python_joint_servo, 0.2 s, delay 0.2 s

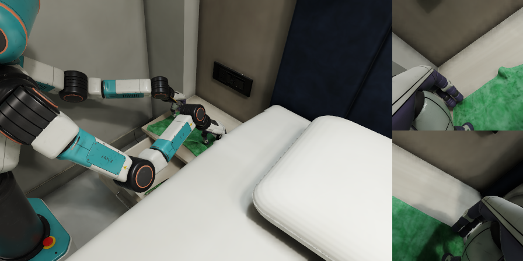R joints 53 16 -18 75 0 -67 38, 744 -245 146, 1 0 -100, 93 -38 1, 36, tips 15 22 122, 21 73 123, 4 73 123, -13 74 120, -28 76 107. L joints 70 -2 -48 53 0 -65 55, 766 -17 147, 0 0 -100, -98 -17 0, 36, tips 15 -22 122, 21 -73 123, 4 -73 123, -13 -74 120, -27 -73 107. Torso joints 36. Camera 28 -778 1035, 55 48 -69, 69 -73 4
right.servo_j([0.926, 0.272, -0.317, 1.306, -0.001, -1.169, 0.664])
right.gripper.move(0.036)
right.move_thumb(0.015, 0.022, 0.122)
right.move_index(0.021, 0.073, 0.123)
right.move_middle(0.004, 0.073, 0.123)
right.move_ring(-0.013, 0.074, 0.120)
right.move_little(-0.028, 0.076, 0.107)
left.servo_j([1.218, -0.037, -0.833, 0.932, 0.001, -1.128, 0.966])
left.gripper.move(0.036)
left.move_thumb(0.015, -0.022, 0.122)
left.move_index(0.021, -0.073, 0.123)
left.move_middle(0.004, -0.073, 0.123)
left.move_ring(-0.013, -0.074, 0.120)
left.move_little(-0.027, -0.073, 0.107)
torso.move(0.036)

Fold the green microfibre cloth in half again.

right.servo_j([0.924, 0.267, -0.320, 1.267, -0.005, -1.126, 0.669])
right.move_index(0.021, 0.074, 0.123)
right.move_middle(0.004, 0.074, 0.123)
right.move_ring(-0.013, 0.073, 0.120)
right.move_little(-0.028, 0.077, 0.107)
left.servo_j([1.244, -0.032, -0.907, 0.871, 0.042, -1.077, 1.017])
left.move_middle(0.004, -0.072, 0.123)
